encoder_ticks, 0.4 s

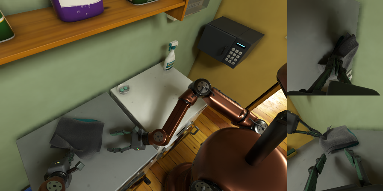R joints 126 14 -94 99 29 -54 102, 600 398 74, 62 67 -41, 73 -68 0, 73. L joints 72 115 -65 78 -37 56 -141, 667 597 93, 62 -26 -74, 67 -32 67, 2. Torso joints 155. Camera 330 475 842, 42 -43 -80, -65 -76 7
3486,2208,983,3175,2379,1439,3212,73,2864,3354,1309,2933,1622,2689,440,2,155

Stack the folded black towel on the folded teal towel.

3486,2208,983,3175,2380,1438,3212,73,2839,3473,1218,3147,1692,2369,540,0,155
